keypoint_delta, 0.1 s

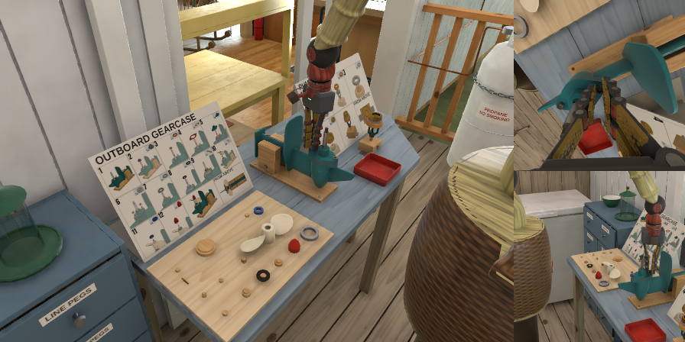R 169 598 949, 0 100 0, -42 0 91, 11. Base. Camera 764, 0 60 80, 100 0 0

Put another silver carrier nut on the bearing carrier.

R500500500485501502515501499 B500500500
